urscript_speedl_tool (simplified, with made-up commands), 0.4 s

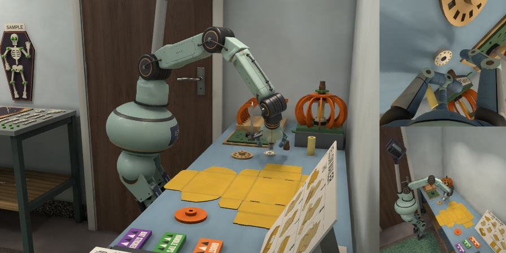R 322 492 1634, 10 82 56, 13 -57 81, 65, tips 0 28 102, 41 23 147, -40 23 147. Base. Camera 1307, 0 24 97, 100 1 0

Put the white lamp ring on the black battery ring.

speedl(in_tool([0.003, -0.038, 0.053, 0.00, 0.00, 0.00]), a=5)
rq_move(138)
set_thumb([0.000, 0.000, 0.000])
set_index([0.000, 0.000, 0.000])
set_middle([0.000, 0.000, 0.000])
set_base([0.000, 0.000, 0.000])
